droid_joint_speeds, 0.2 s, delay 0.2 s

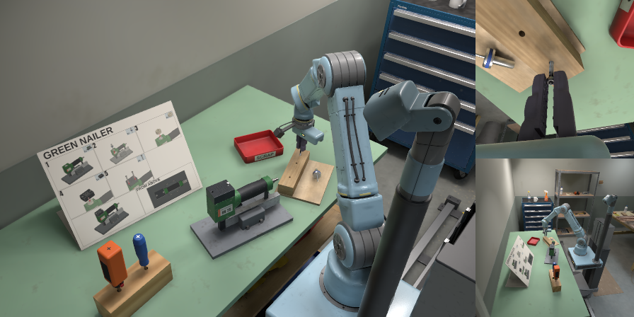R joints 34 31 -4 106 -10 50 45, 449 -296 87, -1 0 -100, 99 -13 -1, 7. Torso joints 474. Base. Camera -189 726 1016, 52 -57 -64, -74 -67 0

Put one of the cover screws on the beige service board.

[0.00, 0.00, 0.00, 0.00, 0.00, 0.00, 0.00, 0.99, 0.000, 0.000, 0.000, 0.00]
